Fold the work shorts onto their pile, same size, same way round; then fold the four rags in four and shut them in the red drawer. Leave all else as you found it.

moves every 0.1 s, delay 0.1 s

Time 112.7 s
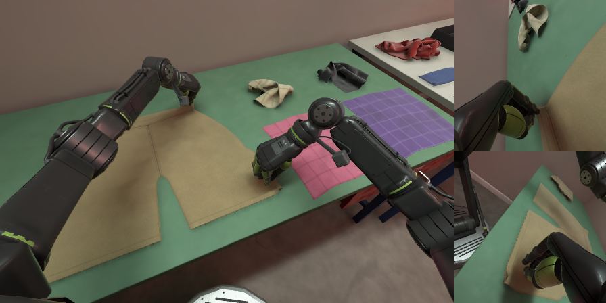C551 R528627330500600500405500470010t514535624i523560628m502559627r487561623l471560611e594595283 L464627414476593529423500436004t511462620i526444627m501442627r487439624l471439611e433579315 E506551

R498502501i498520497m502516498l502521498 L498500497499502499500t500525500m501480499r500481498l501482499
Rt501488499m502509498r500509498l502510498 L498500497498502499500t501509500i500488499m502491498r502491498l501488498
R499501500 L498500497498502500500t503502501i498498499r501498499l501492498
R499502500t501500501r500501500 L500499497499502500500i497499498
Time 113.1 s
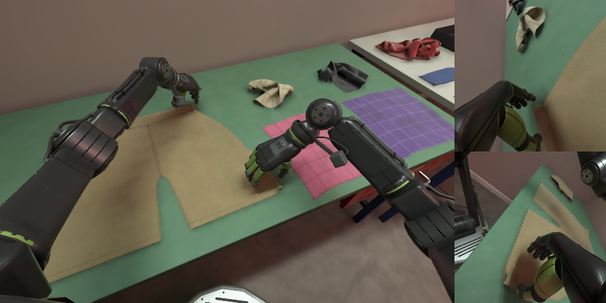C551 R527628330500600500405500470063t515507623i522586626m503584625r487586621l472587609e593595283 L463627414477594527421499439062t511493622i526416629m502415626r487415622l471414610e433578315 E506551

R498502500l500501500 L499500497499502500500t502500501i497500498m501499499r500499500
R498501500i499499499 L498501497498502500500t502500501i497498497
R498501500 L498500497t502499501i498497498
R498501500 L499500497499502499500
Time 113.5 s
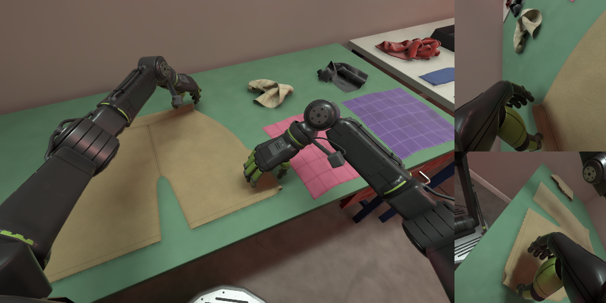C551 R527629331500600500405500470062t515508624i521585625m503585625r487586622l472588609e593596284 L462628413478594525419497441063t513493623i522416627m503414625r487414622l472412609e434577316 E506551

R498501500 L499500497499502499500t501500501
R499502500 L499500497498502500500
R499501500 L499500497t501500501i499500499
R499501499 L499499497499501500500
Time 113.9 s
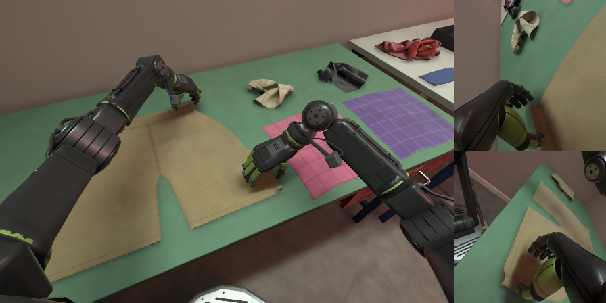C551 R526630331500600500405500470062t515508624i521585625m503585625r487586622l472588609e592596284 L462629413479595524418496443063t514493624i522414626m503414625r487414622l472412609e435576316 E506551

hold
hold
hold
R500500499 L500500498
R501501499 L500501497
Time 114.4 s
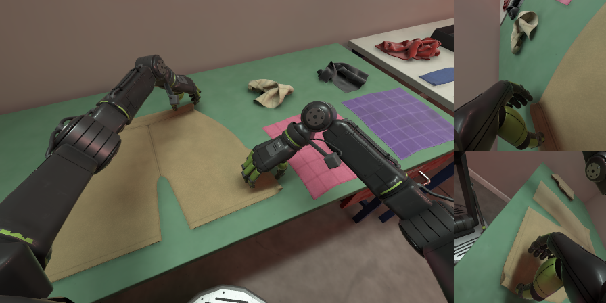C551 R526630331500600500405500470062t515508624i521585625m503585625r487586622l472588609e592596284 L461629412479595523417496444063t515492624i521414625m503414625r487414622l472412609e435576316 E506551

R500503499 L500503497
R500504499 L499504497
R500505499 L499505497
R500504499 L499505497
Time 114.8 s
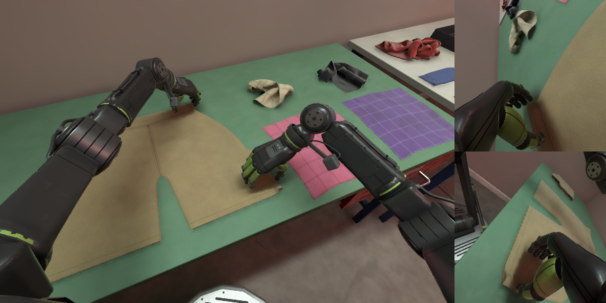C551 R526632331500600500405500470062t515508624i521585625m503585625r487586622l472588609e592597283 L461631412479595523417496444063t515492624i521414625m503414625r487414622l472412609e435577316 E506551

R500504499 L499505496
R500504499 L500504496
R500503499 L499503497
R500502500 L500502498
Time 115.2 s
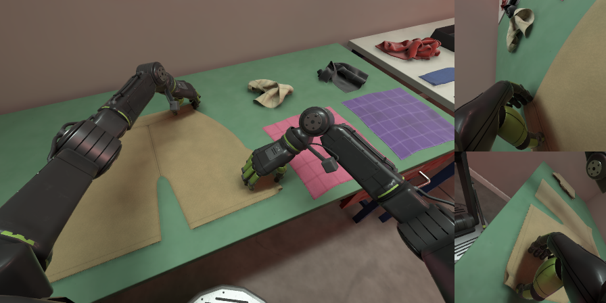C551 R526634331500600500405500470062t515508624i521585625m503585625r487586622l472588609e591597283 L461634411479595523418496444063t515492624i521414625m503414625r487414622l472412609e435578315 E506551

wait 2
Rm501500500
hold
R500499499t500506500i500493500m500494500r500494500l500494500 Lt500493500i500506500m501506500r500506500l501507500
Rt500512500i500487500m500488500r500488500l500488500 L499499497t500487500i500512500m501512500r500512500l501513500
R499499498t500512500m500488500r500488500l500489500 Li500512500m500512500r500512500l500513500
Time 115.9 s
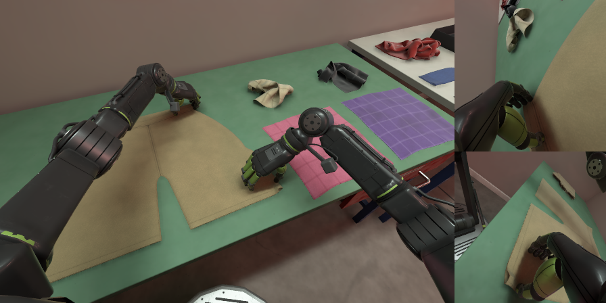C551 R526635331500600500405500470061t515509624i521584625m504584625r487585622l472586609e591598283 L461634411480595524417496444061t515491624i521415625m504415625r487415622l472414609e435578316 E506551

R498499498t500511500i500488500m500488500r500488500l500489500 L498499497t500489500i500512500m500512500r500512500l500512500
Rt500510500i500495500m500495500r500495500l500495500 L498499497t500491500i500510500m500505500r500506500l500505500
R499500498i500495500m500495500r500495500l500495500 L498499497t500498500i500505500m500506500r500506500l500505500
R498500498t500503500i500496500m500496500r500497500l500497500 L498499497t500497500i500505500m500504500
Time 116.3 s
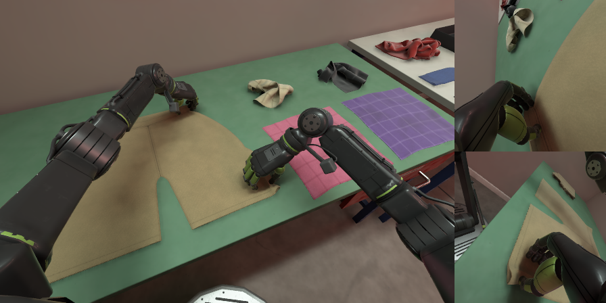C551 R525635331500600500405500470032t515524625i521571625m504570625r487570622l472572609e591598283 L460634411480595524417496444031t515476624i521430626m504429626r487430622l473429609e433579315 E506551

Ri500498500m500499500r500494500l500494500 L498499497t500499500i500502500m500501500r500506500l500505500
R499499498t501505498i500496499m500498499r500494500l500494500 L498499497t500496499i500503499m500501499l500504500
R499499498t501508498i500495499m500498499 Lt500496499i500504499m500501499r500505500l500505500
R498500498 L499499497
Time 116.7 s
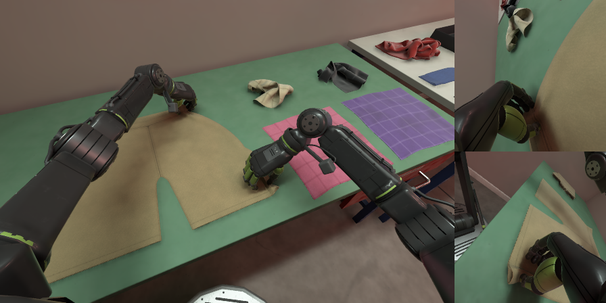C551 R525635331500600500405500470027t515526624i520568625m504568625r487565622l472567609e591598283 L459634410480595524417496444027t515474624i521432625m504432625r487436622l472433609e433580315 E506551

L499499497
R498499498l500499500 L498498497m500501500
Rm500499500r500499500 L499498497
R498499498t500501500l500499500 L499498497
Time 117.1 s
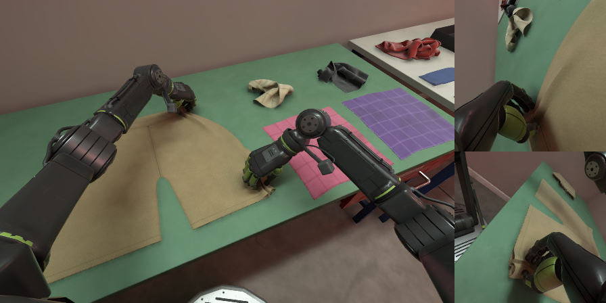C551 R524635330500600500405500470018t516532623i520565625m504566624r487563622l472565609e590598283 L459634410480595523418496444022t515471623i521435625m504433625r487438622l472437609e432580314 E506551

Rl501499500 Lt500499500
R499499498t500500501r500499500 L498499498
R499499499t500499501m500500501l500499500 L499499498r500501500
Rt500498501r500499500l500499500 Lt500499500i500501500m500501500
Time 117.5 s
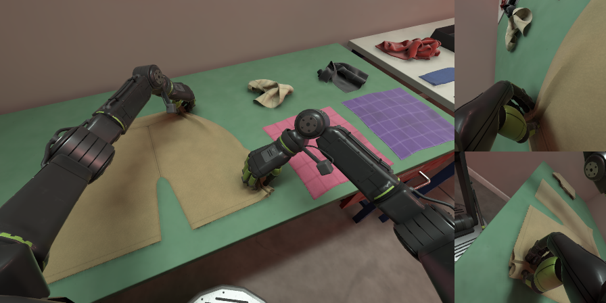C551 R523635330500600500405500470018t516532623i520564625m504565624r487561622l473563609e590598283 L458634409480595523417496444021t515470623i521435625m504434625r487438622l472437609e431581314 E506551

R500499499r500498500l500498500 L500498498l500501500
Rm500499500
Rt500501500 Lt500499500i500502500r500501500
Rt500505499i500497500m500498500 Lm500501500
Rt500508498i500496499m500498499 L500499498t500498500
R499499498t500508498i500495499m500498499 L499499498i500502500m500501500l500501500
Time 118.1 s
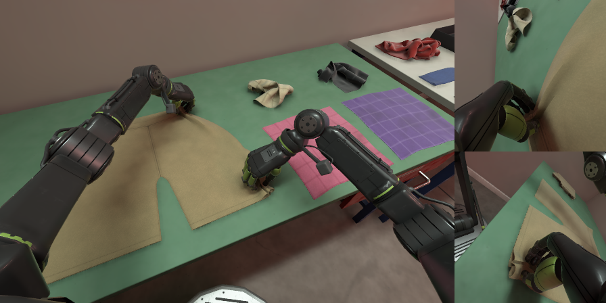C551 R523635330500600500405500470016t515533624i520563625m504563625r487559622l473561609e590598283 L458634409480595523417496444019t515469623i521437625m504435625r487440622l472438609e430581314 E506551

Rm500498499r500499500l500499500 Lt500498500m500501500r500501500
Rm500498500 L499498497l500502500
R499499499i500498500 Li500502500m500501500r500502500
Rt501503499r500499500l500499500 L499499498t500499500m500501500
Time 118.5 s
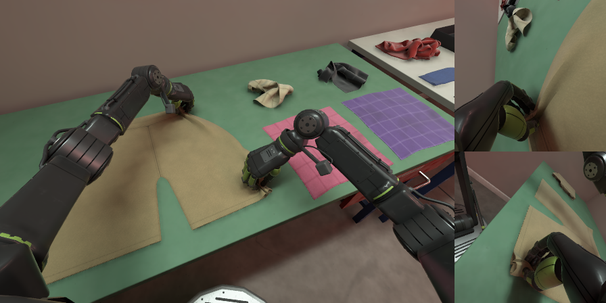C551 R523635330500600500405500470008t515537622i520560624m504561624r487558622l473560609e590598283 L458634409480595523417496444016t515468624i521437625m504436625r487441622l472439609e430581313 E506551

R499499499i500498500m500498500r500499500l500499500 Li500502499m500501500
Ri500497500r500498500l500498500 L500499498t500498500i500503499m500501500l500501500
R499500498 L499499498m500501500r500501500e499497501
Rt500503499 Lm500501500
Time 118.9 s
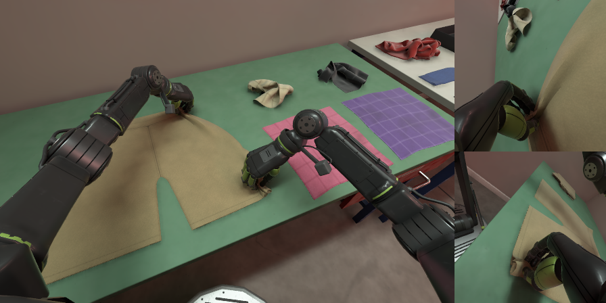C551 R522635330500600500405500470006t516538622i520559625m504560625r487557622l472559609e590598283 L458634409480595523417496444014t515467624i521439625m504437625r487442622l472440609e429581313 E506551

Rt500504499m500499500r500499500l500499500 L499498498m500501500
R500499499 Lm500501500r500501500l500501500
Ri500497499m500498500 Lt500498499i500502500
Rr500499500l500499500 Lm500501500
hold
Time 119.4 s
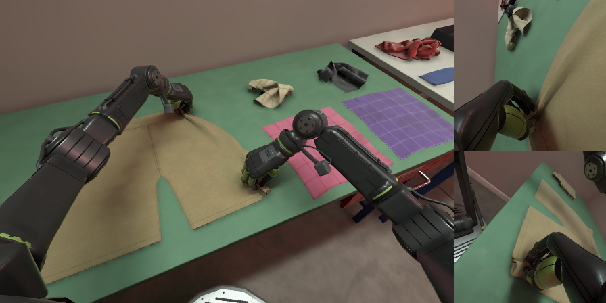C551 R522635330500600500405500470004t515539622i521558625m504558625r487556622l472557609e590598283 L457634409480595523417496444012t515466623i521439625m504439625r487443622l472441609e428581313 E506551

Rt500504499 Lt500498500
Rt501506499i500496499 Lt500496499i500503499m500501500
Rt501510497i500493498m500497499 Lt500494499i500505499m500502500r500501500
Rt501511497r500499500l500499500 Lt501493498l501501500
Rt501511496i500492498m500496499 Lt501493498i500505498
Rt501511496r500498500l500498500 Lt501493498i500506498m500502499r500502499l500502500
Rt501511496m500497499 Lt501493498
